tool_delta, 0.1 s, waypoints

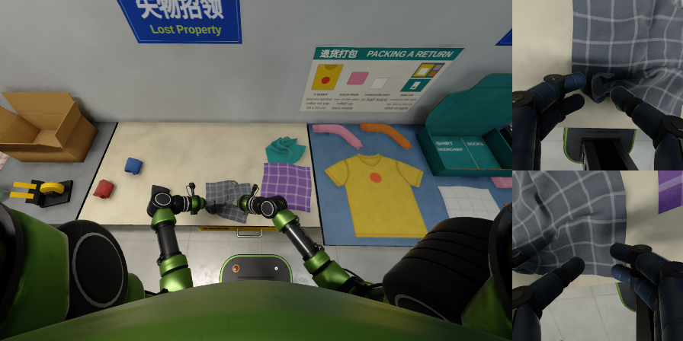R -55 872 279, -22 95 20, 94 26 -22, 24, tips 0 -21 146, 12 20 147, -12 20 147. L -224 873 292, 17 94 30, 98 -19 4, 23, tips 0 21 146, 12 -20 147, -12 -20 147. Base. Head 0 62. Camera 1755, 0 88 47, 100 0 0

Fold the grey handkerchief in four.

R522494498494496494499t500500501i500500500m500501500 L521500499504493500499t500500500i500500500m500500500 B500500500 E501500
